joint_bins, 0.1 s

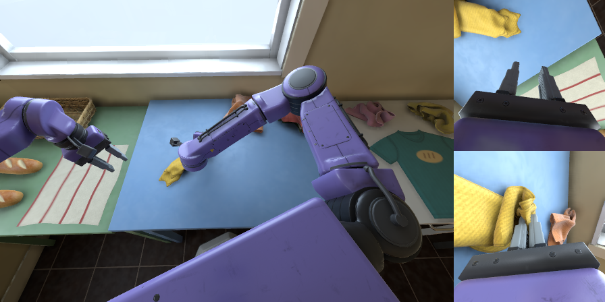R joints 98 23 59 112 9 109 3, 526 -120 868, 67 -37 -65, 57 -31 76, 8. L joints 114 51 65 102 91 89 -144, 490 186 963, -10 -25 -96, -34 92 -20, 39. Torso joints 726. Base. Head -24 57. Camera 114 -28 1428, 49 -22 -84, -41 -91 0

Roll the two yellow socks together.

129 126 126 128 126 130 129 49 128 128 128 128 128 128 128 105 128 128 128 128 128 128
